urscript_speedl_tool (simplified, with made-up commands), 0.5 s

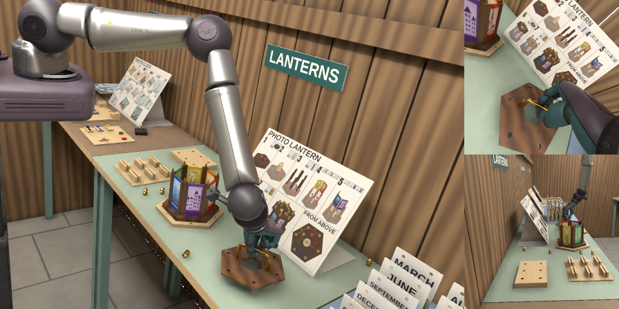R 145 573 797, 3 100 4, 56 -5 83, 0, tips 16 44 122, 23 55 124, 6 52 123, -10 41 62, -19 35 60. Base. Camera 646, 6 37 93, 99 -16 0

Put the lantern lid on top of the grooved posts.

speedl(in_tool([0.000, 0.001, -0.019, 0.00, 0.00, 0.00]), a=5)
rq_move(255)
set_thumb([0.000, 0.000, 0.000])
set_index([0.000, 0.000, 0.000])
set_middle([0.000, 0.000, 0.000])
set_ring([0.000, 0.000, 0.000])
set_little([0.000, 0.000, 0.000])
set_base([0.000, 0.000, 0.000])
